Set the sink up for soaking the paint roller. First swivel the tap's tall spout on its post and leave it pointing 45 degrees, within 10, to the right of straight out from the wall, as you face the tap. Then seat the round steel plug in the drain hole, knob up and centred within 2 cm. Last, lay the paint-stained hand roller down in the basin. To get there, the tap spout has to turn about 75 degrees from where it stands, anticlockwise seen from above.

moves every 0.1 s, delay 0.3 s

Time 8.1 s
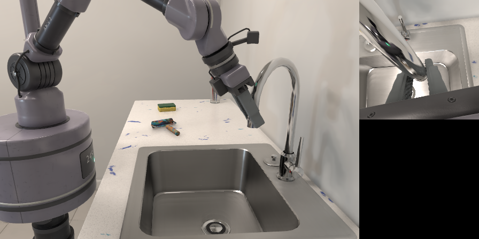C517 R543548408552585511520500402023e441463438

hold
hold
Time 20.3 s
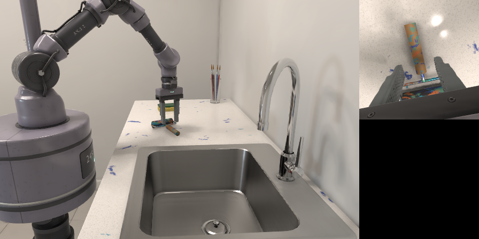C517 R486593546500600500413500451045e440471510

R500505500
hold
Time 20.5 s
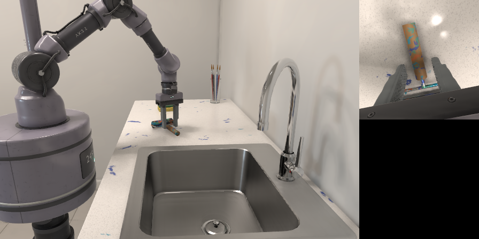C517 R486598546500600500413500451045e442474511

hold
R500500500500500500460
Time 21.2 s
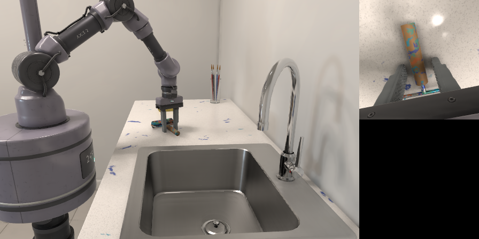C517 R486601546500600500413500451041e443475512

R500497500
R500490500
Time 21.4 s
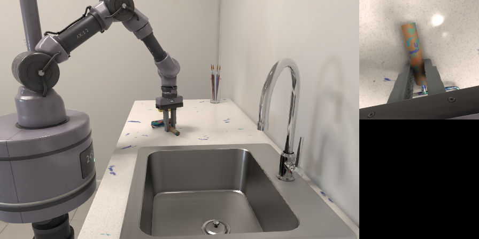C517 R486601546500600500413500451020e443475512

R500482500
R500476500
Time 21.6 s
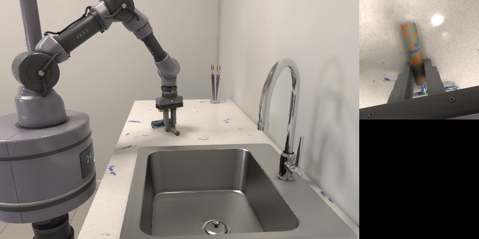C517 R486601546500600500413500451020e443475512

R500476500
R500481500
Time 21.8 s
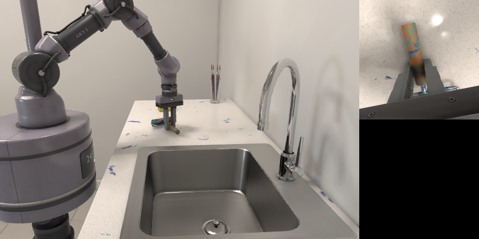C517 R486599546501600500413500451020e442474512

R500489500
R500495500
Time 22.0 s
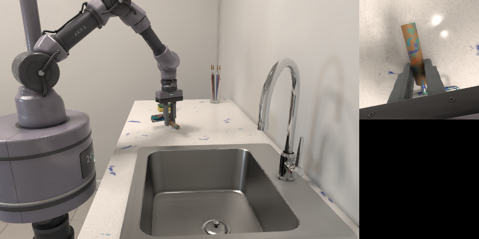C517 R486594546501600500413501451020e441471510

hold
hold
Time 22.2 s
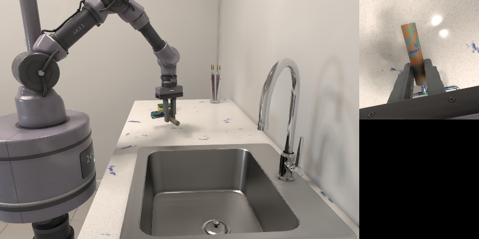C517 R486589546501600500413501451020e439469509

R503500490500497500500
R506500479501493500500
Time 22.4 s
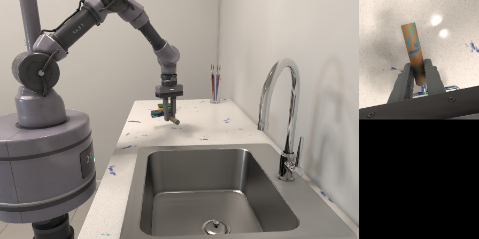C517 R486589546500600500413500451020e439468509

R510499466501489501500
R513499456500485501500
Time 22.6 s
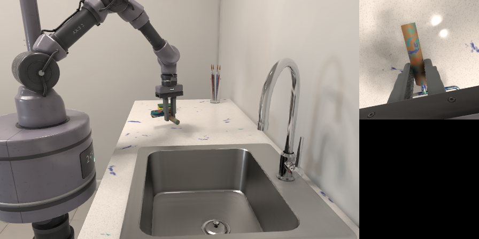C517 R486589546500600500413500451020e439468509

R515500451499483500500
R516500449499482499500
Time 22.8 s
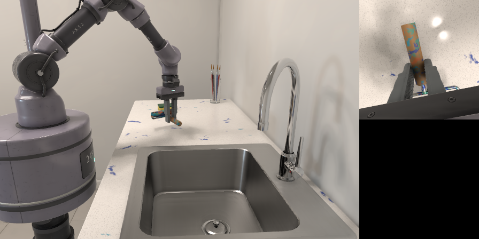C517 R488589540500600501417501444020e440467506

R516499448499482500500
R515500448499482500500
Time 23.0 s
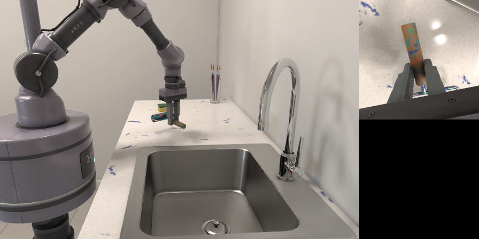C517 R491589530500600501425500434020e442466501

R516500448499482500500
R516499448499482500500
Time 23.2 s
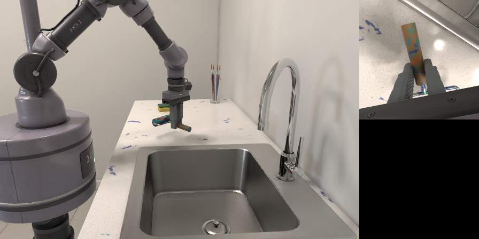C517 R494589518500600501435501424020e443464495

R516499448499482500500
R516501448499482499500
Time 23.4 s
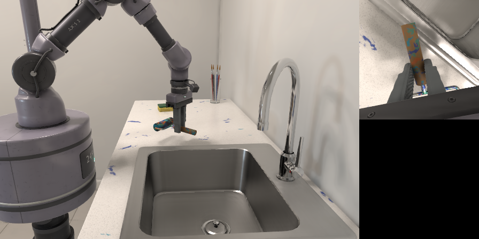C517 R497589510500600501443501418020e445464489

R515505448499482499500
R515510450499483500500
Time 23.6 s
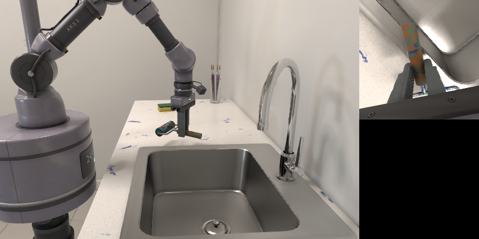C517 R501589496500600501458501409020e447463483

R515520453499484500500
R513529459499486500500
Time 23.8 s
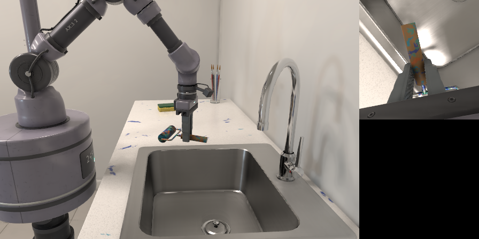C517 R504590484500600501471501404020e449464477

R510539468499489499500
R507546479499493499500
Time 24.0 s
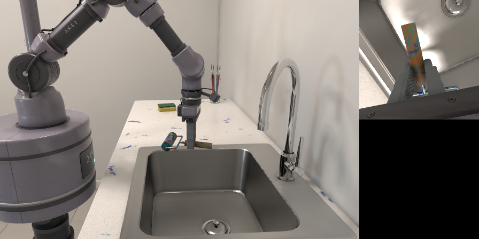C517 R507592473500600501484501401020e451466472

R504551489
R501553496500499500500
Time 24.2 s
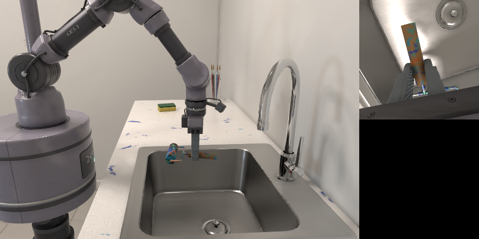C517 R510600465499600501494501400020e456471467

R500554500
R500552500
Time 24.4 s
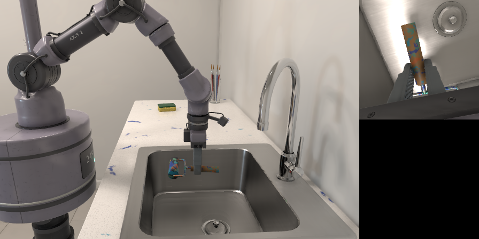C517 R511611461500600500498500400020e460478464

R500545500
R500537501
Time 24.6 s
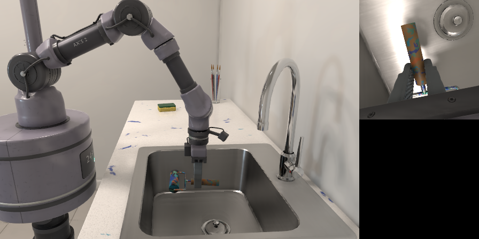C517 R511619461499600500499500400020e465487463

R500527501
R500518501
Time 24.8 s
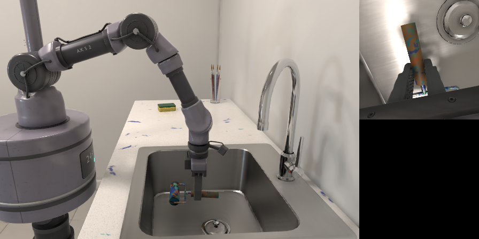C517 R511634460499600501499500400020e469496463

R500509500
R500503500
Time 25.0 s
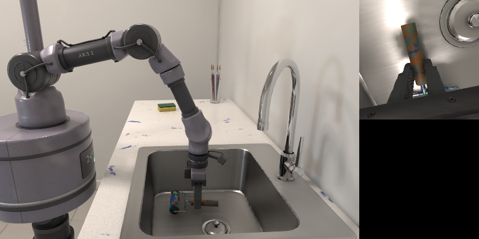C517 R511641461499600501499501400020e471503463

hold
hold
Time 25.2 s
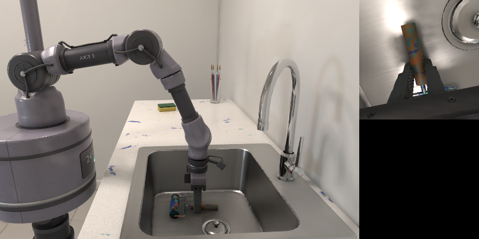C517 R511644461500600501499501400020e472506463

R500502500499500499530
hold
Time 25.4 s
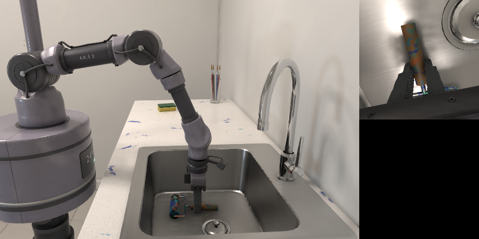C517 R511644461499600501499501400020e472507463

hold
hold
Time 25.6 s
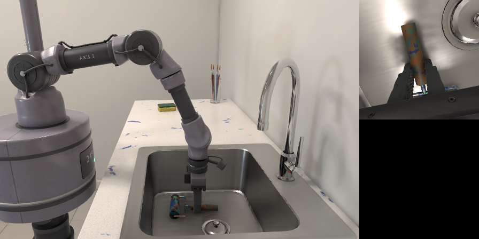C517 R511644461500600500499500400020e472507463

hold
R500501500
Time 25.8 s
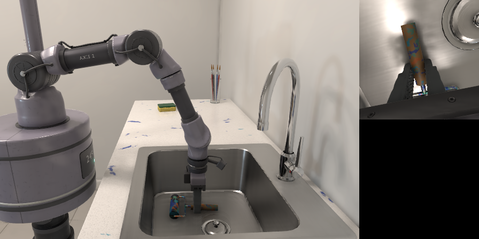C517 R511644461500600500499500400028e472507463

R500496500
R500487500
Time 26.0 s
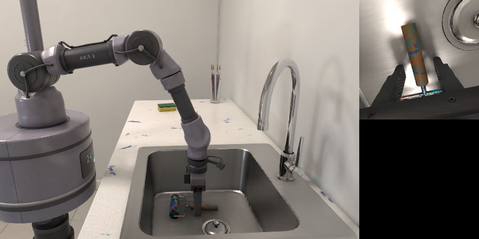C517 R511644461500600500499500400050e472507463

R500474500
R500462500
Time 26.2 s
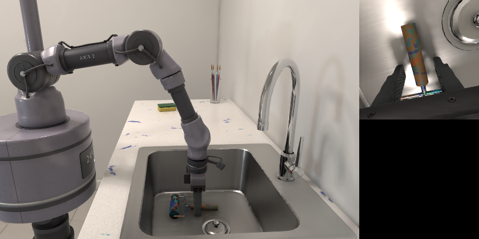C517 R511644461500600500499500400050e472507463

R500454500
R500450500
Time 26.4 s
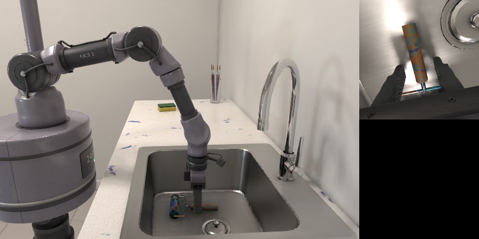C517 R511640461501600500499500400050e471504463

R500448500
R500448500
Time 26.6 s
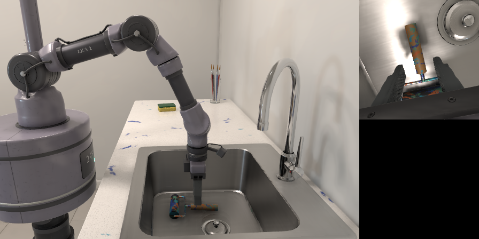C517 R511631461501600500499500400050e469497463

R500450501
R500452501
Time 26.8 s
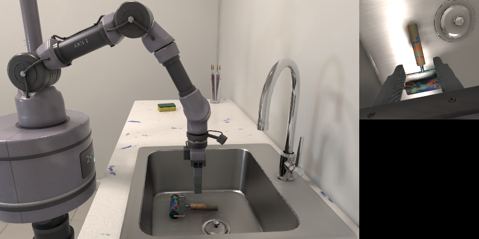C517 R511620461501600500499500400050e466488463

R499460500
R500471500
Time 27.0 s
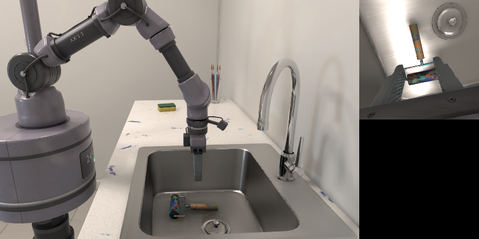C517 R511611461501600500499500400050e462480463

R501483500
R501493500
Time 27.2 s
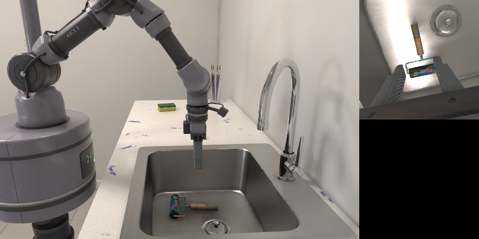C517 R511598461501600500499500400050e457473464

hold
R500500500
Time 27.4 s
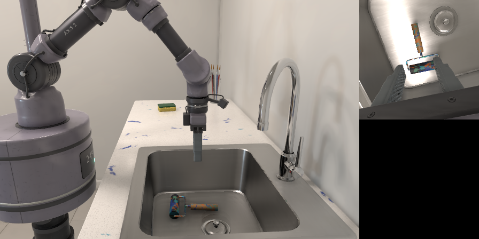C517 R511593461501600500499500400050e454469464

hold
hold
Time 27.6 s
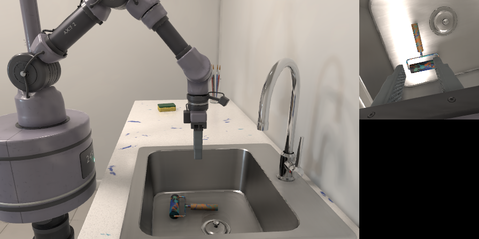C517 R511592461501600500499500400050e453468464

hold
hold
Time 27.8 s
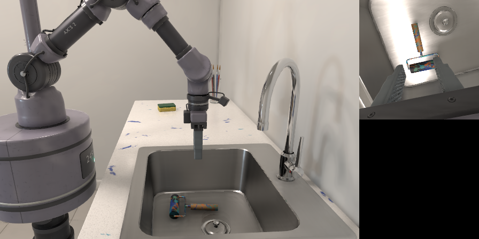C517 R511592461500600500499500400050e453468464

hold
hold
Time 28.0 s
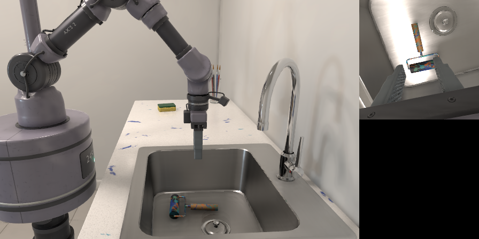C517 R511592461500600500499500400050e453469464

hold
hold
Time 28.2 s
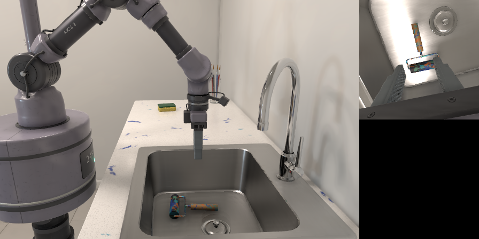C517 R511592461500600500499500400050e453469464

done
